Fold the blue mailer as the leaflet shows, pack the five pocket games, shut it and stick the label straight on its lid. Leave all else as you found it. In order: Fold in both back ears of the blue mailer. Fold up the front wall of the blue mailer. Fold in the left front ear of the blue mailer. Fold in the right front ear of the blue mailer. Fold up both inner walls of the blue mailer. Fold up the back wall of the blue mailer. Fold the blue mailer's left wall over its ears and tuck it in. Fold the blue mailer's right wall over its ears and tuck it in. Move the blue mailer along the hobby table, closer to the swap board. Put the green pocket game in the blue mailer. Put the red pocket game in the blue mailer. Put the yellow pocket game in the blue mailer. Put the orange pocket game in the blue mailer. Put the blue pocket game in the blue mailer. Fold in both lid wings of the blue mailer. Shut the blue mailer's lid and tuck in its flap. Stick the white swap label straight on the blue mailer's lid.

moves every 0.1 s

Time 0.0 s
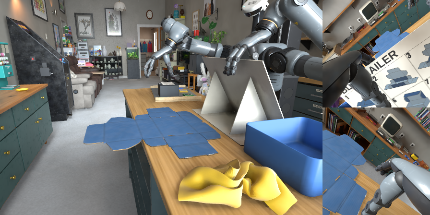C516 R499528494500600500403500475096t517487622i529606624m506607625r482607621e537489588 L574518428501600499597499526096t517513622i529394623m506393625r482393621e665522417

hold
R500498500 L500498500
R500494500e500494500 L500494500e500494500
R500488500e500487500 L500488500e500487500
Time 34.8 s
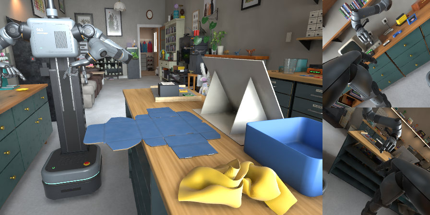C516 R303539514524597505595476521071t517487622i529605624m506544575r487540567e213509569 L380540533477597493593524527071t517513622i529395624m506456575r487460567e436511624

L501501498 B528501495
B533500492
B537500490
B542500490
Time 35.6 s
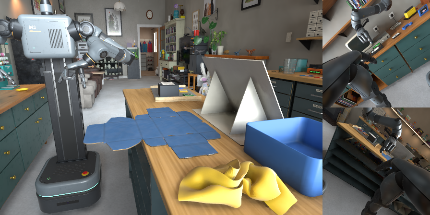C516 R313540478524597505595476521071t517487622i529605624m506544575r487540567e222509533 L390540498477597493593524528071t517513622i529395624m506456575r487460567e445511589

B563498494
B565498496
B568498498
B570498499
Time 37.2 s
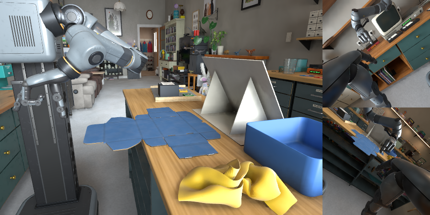C516 R341540361524597505595476520071t517487622i529605624m506544575r487540567e251509417 L418541380477597494593524527071t517513622i529395624m506456575r487460567e475511471

B554500501
B550500502
B545500501
B540500500
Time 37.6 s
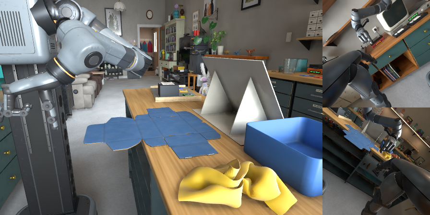C516 R347540339524597505595476520071t517487622i529605624m506544575r487540567e256509396 L424541358477597494593524527071t517513622i529395624m506456575r487460567e480511450

B535500500
B530500500
B524500500
B518500500
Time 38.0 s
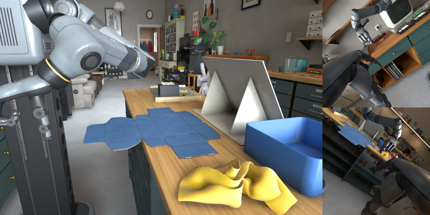C516 R350540326524597505595476521071t517487622i529605624m506544575r487540567e259509383 L427541345477597494593524527071t517513622i529395624m506456575r487460567e483511437

B513500500
B507500500
hold
hold
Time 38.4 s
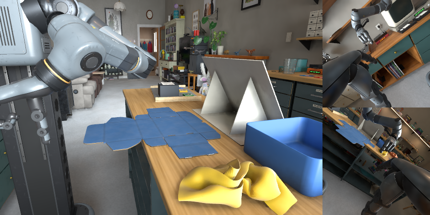C516 R351540323524597505595476521071t517487622i529605624m506544575r487540567e261509379 L429541342477597494593524527071t517513622i529395624m506456575r487460567e484511434

hold
hold
hold
hold
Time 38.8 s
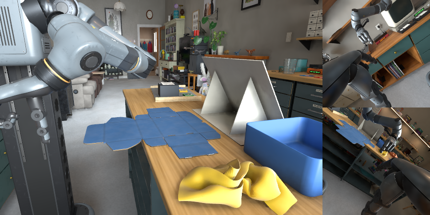C516 R351540323524597505595476521071t517487622i529605624m506544575r487540567e260509379 L428541342477597494593524527071t517513622i529395624m506456575r487460567e484511433

hold
hold
B503500500
B510500500
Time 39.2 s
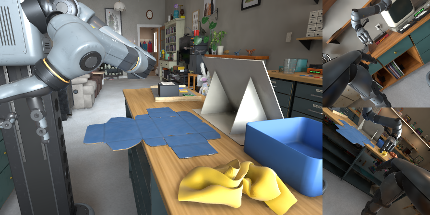C516 R351539323524597505595476521071t517487622i529605624m506544575r487540567e260509379 L428540342477597493593524527071t517513622i529395624m506456575r487460567e484511433

B516500501
B515500501
B507500503
B501500506
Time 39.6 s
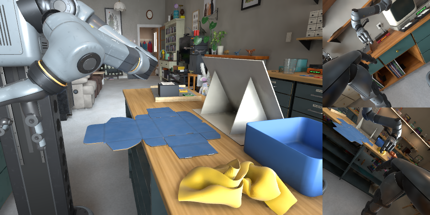C516 R353540316524597506595476521071t517487622i529605624m506544575r487540567e262509373 L430541335477597494593524527071t517513622i529395624m506456575r487460567e485511428

B501500512
B502500519
B503500527
B505500533
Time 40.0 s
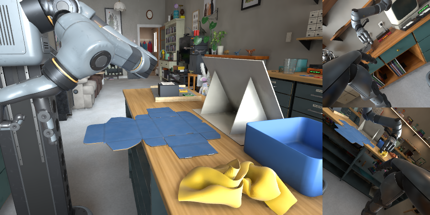C516 R358540316524597506593476526071t517487622i529605624m506544575r487540567e265509367 L434540340477597492592524532071t517513622i529395624m506456575r487460567e485511433

R501500500 L501500500 B506500539
R501499501 B506500545
B507500550
L501500501 B508500555
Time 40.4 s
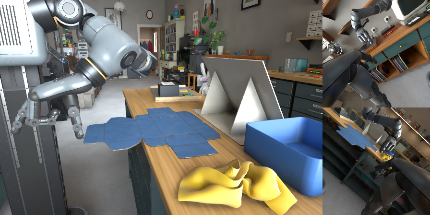C516 R374539313523597509589476538071t517487622i529605624m506544575r487540567e275509351 L446540347478597489587524544071t517513622i529395624m506456575r487460567e485511446

B508501561
B509501566
B510501570
R501500501 B510501573
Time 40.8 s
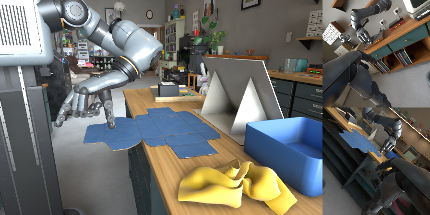C516 R397540313520597514580476554071t517487622i529605624m506544575r487540567e293509331 L462540360481597485576524560071t517513622i529395624m506456575r487460567e480511465

B510501577
B511501579
B512501582
B512501584
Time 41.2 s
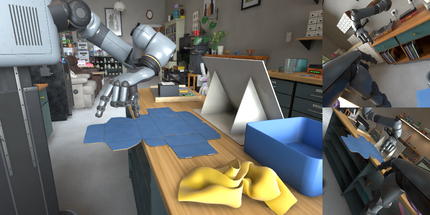C516 R426540319517597518565476572071t517487622i529605624m506544575r487540567e319510312 L477540380485597481560524576071t517513622i529395624m506456575r487460567e470511486

B512501585
B512501585
B512501585
B511501585
